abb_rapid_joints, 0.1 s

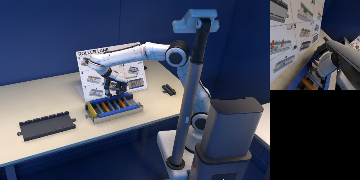R joints -62 24 91 -64 105 96, 416 399 73, 1 1 -100, 50 -86 -1, 45, tips 21 33 177, 33 100 178, 9 99 177, -14 57 94, -31 55 85. Torso joints 421. Base. Camera -1006 612 1054, 81 -19 -55, -18 -98 7
MoveAbsJ [-61.7,23.6,90.8,-64.1,105.2,96.2], vmax, fine, tool0;
g_MoveTo 45.2;
Set_thumb [21.2,32.8,176.8];
Set_index [33.3,99.5,178.0];
Set_middle [9.3,99.0,177.5];
Set_ring [-14.3,57.2,93.9];
Set_little [-30.7,55.1,85.0];
Set_torso [420.7];
Set_base [0.0,0.0,0.0];

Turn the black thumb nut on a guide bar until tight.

MoveAbsJ [-60.5,26.1,87.2,-65.0,106.1,94.3], vmax, fine, tool0;
g_MoveTo 44.3;
Set_thumb [21.4,34.0,176.6];
Set_ring [-14.3,57.3,93.3];
Set_little [-30.1,55.6,84.5];
